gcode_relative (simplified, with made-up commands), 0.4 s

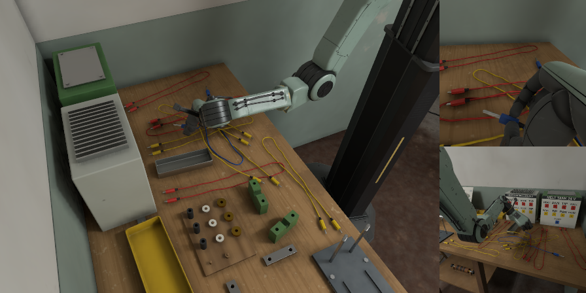R 643 17 57, 45 -15 -88, -32 -95 0, 1, tips 22 41 129, 25 68 132, 8 54 75, -14 51 67. Base. Camera 647 813 827, -10 -66 -74, -99 15 -1

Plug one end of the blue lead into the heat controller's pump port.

G91 G1 X20.5 Y72.1 Z-2.9 A0.3 B0.6 C15.5 S0.0
